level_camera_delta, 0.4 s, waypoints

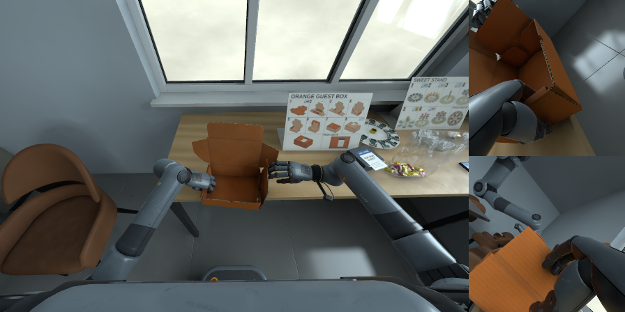R 166 545 339, -72 66 19, -68 -73 -3, 55, tips 17 11 124, 27 82 125, 6 82 125, -16 83 121. L -140 638 334, -9 98 16, -99 -7 -13, 4, tips 14 -51 121, 26 -69 124, 6 -74 124, -15 -79 121. Base. Head -1 50. Camera 1440, 0 77 64, 100 0 0

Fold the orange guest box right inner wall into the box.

R443505507500498498499t500499500i500500500m500500500r500500500 L497509499498500502496t506479489i499515496m500507498r500503499 B500500500
